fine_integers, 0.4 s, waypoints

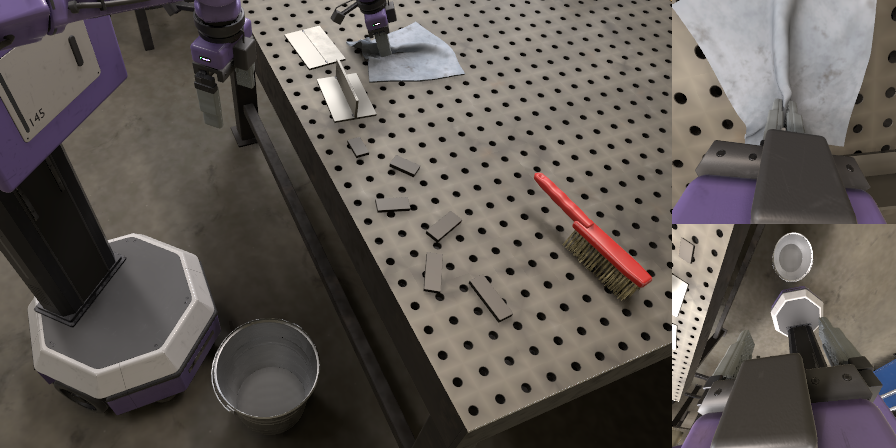R 418 67 1075, 0 0 -100, 0 -100 0, 94. L 508 644 819, 30 13 -94, 41 -91 0, 8. Camera 814 -529 1683, -19 57 -80, 92 38 5
41826,6717,107492,31413,3,-2,9400,50814,64398,81918,-29650,-6355,-4994,790

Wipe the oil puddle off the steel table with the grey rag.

41854,6740,107483,31417,3,-3,9400,56282,59455,81804,-29652,-6356,-4991,691
